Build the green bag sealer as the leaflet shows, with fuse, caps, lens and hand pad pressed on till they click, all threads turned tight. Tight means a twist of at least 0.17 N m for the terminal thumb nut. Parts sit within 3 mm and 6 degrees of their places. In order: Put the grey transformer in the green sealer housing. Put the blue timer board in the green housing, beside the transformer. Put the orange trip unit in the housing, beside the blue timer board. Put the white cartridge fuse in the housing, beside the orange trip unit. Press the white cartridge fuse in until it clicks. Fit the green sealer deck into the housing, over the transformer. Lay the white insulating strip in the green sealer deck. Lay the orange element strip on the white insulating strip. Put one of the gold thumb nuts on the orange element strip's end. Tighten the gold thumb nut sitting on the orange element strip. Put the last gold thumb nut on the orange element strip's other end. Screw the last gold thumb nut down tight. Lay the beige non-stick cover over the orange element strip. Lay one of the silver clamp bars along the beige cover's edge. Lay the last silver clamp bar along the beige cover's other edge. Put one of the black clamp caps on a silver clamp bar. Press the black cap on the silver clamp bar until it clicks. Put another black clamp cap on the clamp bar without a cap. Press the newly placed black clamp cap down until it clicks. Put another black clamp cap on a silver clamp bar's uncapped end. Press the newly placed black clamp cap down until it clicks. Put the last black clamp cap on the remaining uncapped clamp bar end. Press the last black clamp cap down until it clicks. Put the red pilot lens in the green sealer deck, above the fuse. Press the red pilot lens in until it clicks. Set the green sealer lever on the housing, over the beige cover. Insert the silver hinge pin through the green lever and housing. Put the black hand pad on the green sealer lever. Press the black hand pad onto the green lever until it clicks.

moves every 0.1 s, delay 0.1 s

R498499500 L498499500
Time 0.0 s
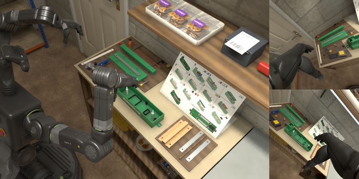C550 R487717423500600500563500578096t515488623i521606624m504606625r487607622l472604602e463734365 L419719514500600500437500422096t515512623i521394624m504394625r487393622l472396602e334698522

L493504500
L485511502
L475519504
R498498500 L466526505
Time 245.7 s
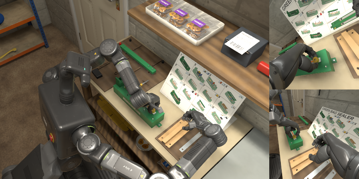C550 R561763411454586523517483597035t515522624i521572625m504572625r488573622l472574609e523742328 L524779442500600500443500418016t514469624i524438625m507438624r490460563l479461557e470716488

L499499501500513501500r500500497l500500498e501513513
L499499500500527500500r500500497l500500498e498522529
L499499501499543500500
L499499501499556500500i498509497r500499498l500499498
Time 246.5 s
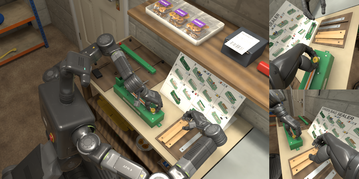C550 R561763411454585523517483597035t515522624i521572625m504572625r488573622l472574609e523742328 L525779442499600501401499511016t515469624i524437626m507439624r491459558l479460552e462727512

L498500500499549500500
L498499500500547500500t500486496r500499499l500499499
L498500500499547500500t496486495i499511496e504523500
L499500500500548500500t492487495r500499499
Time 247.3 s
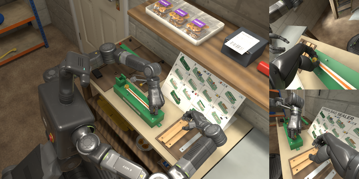C550 R560763411454586523517483597035t515522624i521572625m504572625r488573622l472574609e523742328 L524779442501600501491499600012t522465623i524441625m506436625r490457556l478458551e464744514

L502501500500564501500e529479437
L502500499500558500500t494494498i499502499m500506498e524476435
L501499499500548500500t501498499i499500500m500501500
L500499498500529500500t502500500i500499500m500499500e510493460
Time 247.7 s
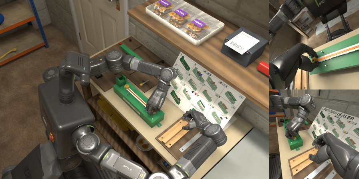C550 R561763411454586523517483597035t515522624i521572625m504572625r488573622l472574609e524742328 L524779442501600500567500574013t518467624i525441625m507435625r490457556l478458551e474739493

L499499498501502500500t501501500i500499500m500499500e502492493
L499498499501475500500t499501500i500498500m500498500e493493526
L498497500500454500500t499502499i500499499m500497500
L498495501500443500500t497506500i499494499m500496500r500502502l500501502
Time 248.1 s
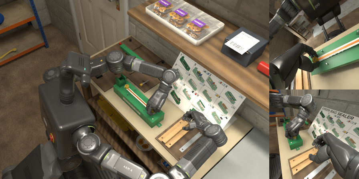C550 R561763411453585523517483597035t515522624i521572625m504572625r488573622l472574609e524742328 L525779442501600501562499579018t521469624i525437625m507434625r490457556l478458551e475736489

L497495500499438500500t496508501i499493500r500501503l500501503
L498495500499439500500t496506501i498493500r500502507l501502506e469481547
L498497499499443500500i499497501l500501504e471469533
L498498499499447500500t498501500i500500501l500500503
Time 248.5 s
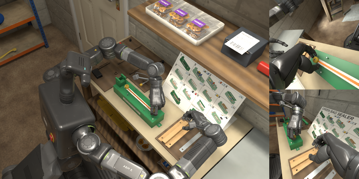C550 R561763411454586523517483597035t515522624i521572625m504572625r488573622l472574609e523742328 L525778442500600501484499599031t517476624i524429625m507430625r490459561l478460555e464733512

L498498499499453500500i500501500r500500502l500500502
L498498500499458499500t499500500r500500502e484449491
L498498500499460499500i500501500r500500502
L498498500500460500500r500500502l501500501
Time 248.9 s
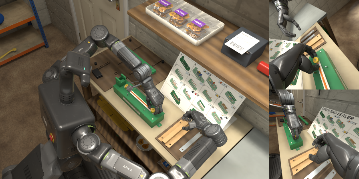C550 R561763411453585523517483597035t515522624i521572625m504572625r488573622l472574609e523742328 L525778442500600501428499569031t515476624i523430625m507430625r490460564l478460558e455715515

L498499500500460500500
L499499500500461500500r500500501
L499500500499457500500l500501501e503481466
L499500500499451500500e516506480
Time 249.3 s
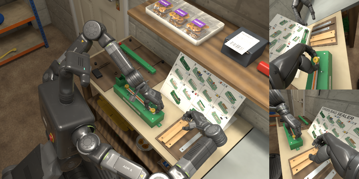C550 R561763411453585523517483597035t515522624i521572625m504572625r488573622l472574609e523742328 L524778442500600501404499529031t515476624i524430626m507430625r490460566l479460559e451694500

L500501500500444499500t500497500i500505500m500504500e528526487
L500500500500440499500t500491500i500506500m500505500e537539483
L499502499500441500500t500496500i500506500m500505500e539549483
L498501499500451500500t500496500i500506500m500505500e533547483
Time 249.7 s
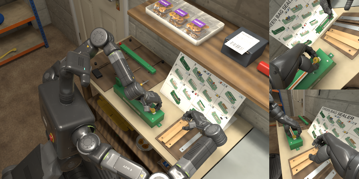C550 R561763411454586523517483597035t515522624i521572625m504572625r488573622l472574609e524742328 L525779442500600500410500457024t515473624i524434626m507433625r490460566l478461559e460701493

Re501500501 L497501500500469500500t501499500i500501500m500501500e524543491
L498500501500496501500t501493499i500503499m500502499r500500499l500500499e513538509
L498500501500522501500t502487497i499505498m499504498r500500497l501500497e501528527
L498500501500544501500t502484495i499508497m499506497e492527542
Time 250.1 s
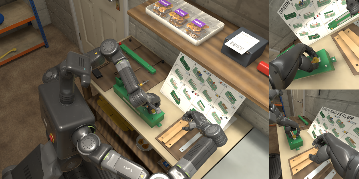C550 R561763411453585523517483597035t515522624i521572625m504572625r488573622l472574609e523742328 L525779441500600500433500426019t515471625i524438626m507437625r490460565l478461559e470718491

L498500501500556500500t501485495r500500497l501499497
L498500501499562500500t500484495i498510497m500506498r500500497l501499497
L499499501499561500500
L499499501500556500500r500500497l500500498e480511533
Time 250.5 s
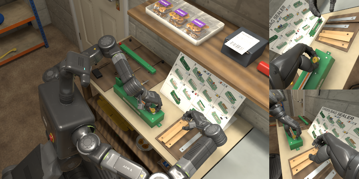C550 R561763411454586523517483597035t515522624i521572625m504572625r488573622l472574609e523741328 L524779442499600500400499493017t516469624i524437625m506438624r490460561l479460555e465727509

L498499501500551500500t499485496r500500497l500500498e484500521
L498499501499548500500
L499499501499546500500e497518508
L499500501499545500500r499499498l500499499
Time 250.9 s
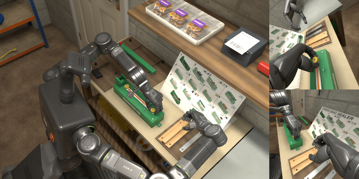C550 R561763411454585523517483597035t515522624i521572625m504572625r488573622l472574609e523742328 L524779442499600501419499559017t518469624i523437626m506437625r491460558l479460553e458730519

L499500501499546500500t494486495i499510497m500507497
L499500502499549500500t491487495l500499499
L500500502499552500500t487489496r500498499l500499499
L501500503500557500500e526514462
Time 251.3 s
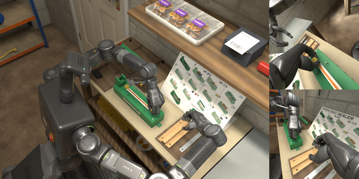C550 R561763411454586523517483597035t515522624i521572625m504572625r488573622l472574609e523741328 L524779441500600501470499596010t524464623i524440625m506437625r490459557l478459552e461741517

L502500502499562500500e530499449
L503501502499563500500t492493498r500499499e529482440
L503501500499560500500t494493498i499504499r500499500e525475434
L503500499499549499500t493500500i500499500m500504499r500501502l500501501
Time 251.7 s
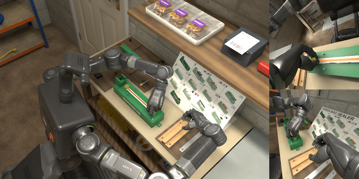C550 R560763411454586523517483597035t515522624i521572625m504572625r488573622l472574609e524742328 L523779442500600501541499591007t523461622i523442624m506436625r490457556l478458551e472742499

L502499498499535499500t492509502i500492501m500498500r500501503l501501503
L501499498499519500500t491514502i500489500m500494500r500501506l501502507
Lt490515502i500490500r500501505
L498499499t494510500m500496500
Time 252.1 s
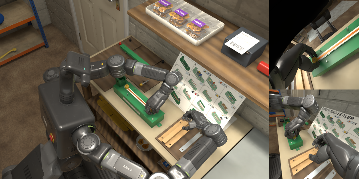C550 R561763411453585523517483597035t515522624i521572625m504572625r488573622l472574609e524742328 L525779442500600500581500558024t517472624i524433625m506432625r490459561l479460556e477738482

Lt499503500i500498500r500500502l500500502
Lr500500502l500500502
Li500501500r500500502
Lr500500502
